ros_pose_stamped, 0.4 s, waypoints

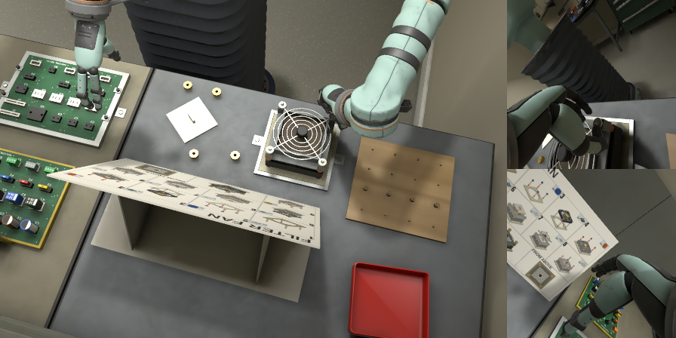R 462 15 244, 0 0 -100, 100 0 0, 81, tips 13 -10 103, 18 89 104, 3 90 105. L 338 404 83, 0 0 -100, 71 70 0, 13, tips 14 -21 90, 14 -58 91, 5 -37 62. Base. Camera 843 374 933, -38 -10 -92, -25 97 0
right_pose: {position: {x: 0.4620, y: 0.0151, z: 0.2444}, orientation: {x: -0.708, y: -0.706, z: 0.001, w: 0.000}}
right_gripper: {position: 0.0806}
right_thumb: {thumb_x: 0.0126, thumb_y: -0.0103, thumb_z: 0.1033}
right_index: {index_x: 0.0178, index_y: 0.0890, index_z: 0.1043}
right_middle: {middle_x: 0.0034, middle_y: 0.0896, middle_z: 0.1053}
left_pose: {position: {x: 0.3376, y: 0.4039, z: 0.0833}, orientation: {x: -0.385, y: -0.923, z: -0.001, w: 0.002}}
left_gripper: {position: 0.0135}
left_thumb: {thumb_x: 0.0138, thumb_y: -0.0210, thumb_z: 0.0901}
left_index: {index_x: 0.0143, index_y: -0.0576, index_z: 0.0914}
left_middle: {middle_x: 0.0053, middle_y: -0.0365, middle_z: 0.0624}
base: {forward: 0.0000, left: 0.0000, turn_left: 0.000}

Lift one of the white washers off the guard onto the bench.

right_pose: {position: {x: 0.4615, y: 0.0157, z: 0.2447}, orientation: {x: -0.708, y: -0.706, z: 0.000, w: 0.000}}
left_pose: {position: {x: 0.3374, y: 0.4045, z: 0.0775}, orientation: {x: -0.385, y: -0.923, z: -0.001, w: 0.002}}
left_gripper: {position: 0.0098}
left_thumb: {thumb_x: 0.0143, thumb_y: -0.0240, thumb_z: 0.0901}
left_index: {index_x: 0.0148, index_y: -0.0536, index_z: 0.0914}
left_middle: {middle_x: 0.0053, middle_y: -0.0365, middle_z: 0.0626}
base: {forward: 0.0001, left: -0.0002, turn_left: 0.000}
